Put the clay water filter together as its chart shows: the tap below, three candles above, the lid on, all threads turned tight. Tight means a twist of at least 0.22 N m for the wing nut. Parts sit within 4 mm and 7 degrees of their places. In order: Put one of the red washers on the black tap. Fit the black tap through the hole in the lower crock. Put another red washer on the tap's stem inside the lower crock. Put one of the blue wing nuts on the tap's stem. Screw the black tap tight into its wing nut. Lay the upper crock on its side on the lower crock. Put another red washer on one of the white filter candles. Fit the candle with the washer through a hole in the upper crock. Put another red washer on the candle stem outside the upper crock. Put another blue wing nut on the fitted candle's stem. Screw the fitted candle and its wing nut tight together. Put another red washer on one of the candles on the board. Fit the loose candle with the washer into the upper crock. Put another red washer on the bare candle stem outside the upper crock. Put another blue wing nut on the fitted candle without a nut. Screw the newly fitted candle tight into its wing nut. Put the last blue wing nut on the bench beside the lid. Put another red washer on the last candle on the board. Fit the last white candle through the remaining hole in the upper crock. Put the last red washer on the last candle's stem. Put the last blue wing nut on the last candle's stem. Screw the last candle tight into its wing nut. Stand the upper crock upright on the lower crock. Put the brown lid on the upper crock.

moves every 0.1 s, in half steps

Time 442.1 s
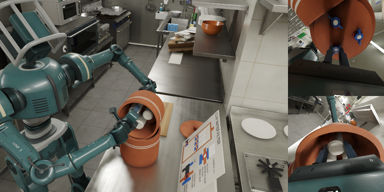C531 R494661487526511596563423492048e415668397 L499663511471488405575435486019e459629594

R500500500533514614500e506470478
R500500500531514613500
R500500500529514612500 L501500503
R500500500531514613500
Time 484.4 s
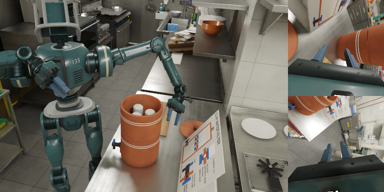C531 R426620450573557463551418475027e314601456 L545704518473558423425437480056e522611585

hold
hold
hold
L511502502504514489500
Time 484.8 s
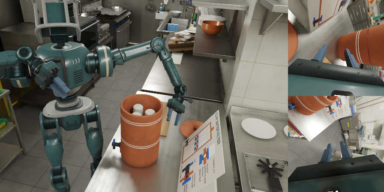C531 R427620450573557463551418475027e314601456 L545704518472558423424438481056e522611585

L525506505511530474500
L541512510518544462500
L552516514523556453500
L564518517526564448500
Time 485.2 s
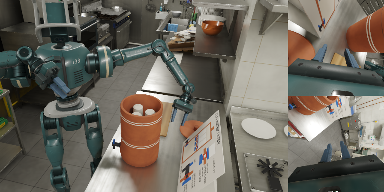C531 R427620450573557463551418474027e314601456 L555706520469576443406465505056e524614582

L575520523529566447500
L580520526531560451500
L581518529532554456500
L582514534532550461500
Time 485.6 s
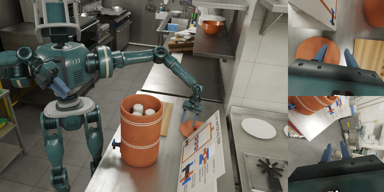C531 R427620450573557463551418474027e314601456 L572710526480594473410493542056e526624579

L587512542533546464500
L580508542533538468500e504576477
L565506536529530475500
L546500525520522482500
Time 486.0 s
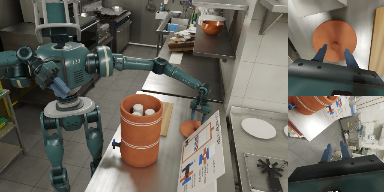C531 R427620450573557463552418474027e314601456 L587712533497600497423500564056e527639575

L522500513512510491500
hold
hold
hold
hold
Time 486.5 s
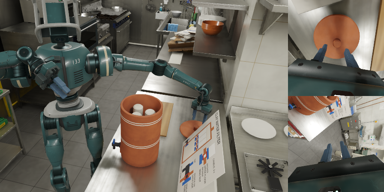C531 R427620450573557463551418474027e314601456 L589712534500600500424499565056e527641573

hold
hold
L499518502498502499500
L498538503
L498552503500500500500
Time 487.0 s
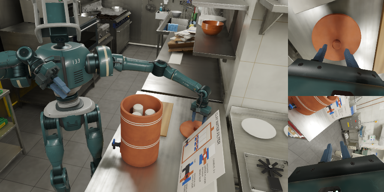C531 R427620450573557463551418475027e314601456 L589717535500600500425500566056e527642573

L499554502
L500546500
L500534500
L500518500
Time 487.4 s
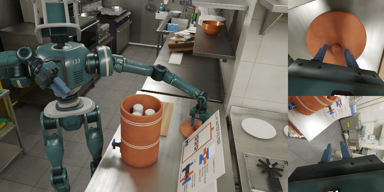C531 R427620450573557463552418474027e314601456 L589725535500600500425500566056e526648570

L500506500
hold
hold
L500500500500500500460
L500500500500500500460
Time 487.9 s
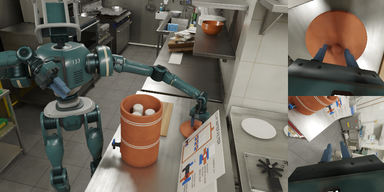C531 R427620450573557463552418474027e314601456 L589726535500600500425500566053e526649570

L500500500500500500460
L500500500500500500460
L500500500500500500464
hold
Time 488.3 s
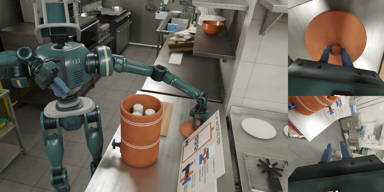C531 R427620450573557463551418475027e314601456 L589726535500600500425500566033e526649570

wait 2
L500478500
L500456500
L501430505
L496410511
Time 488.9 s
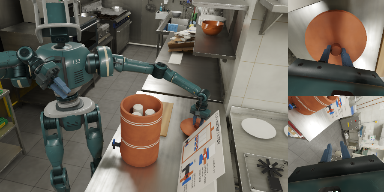C531 R427620450573558463552418474027e314601456 L589721535500600500425500566033e526644573

L494390518
L491378520
L485372517
L482368515
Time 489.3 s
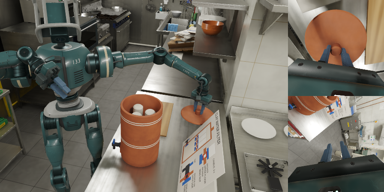C531 R427620450573558463552418475027e314601456 L587695539500600500425500566033e526622580

L478370515
L474370513
L472372509498500499500
L467370504
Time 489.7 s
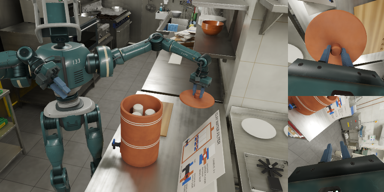C531 R427620450573558463552418474027e314601456 L582672542499600500425499566033e520604584

L462372501500504500500
L457376498500510500500
L452380491498524499500e467446509
L447382488498540499500
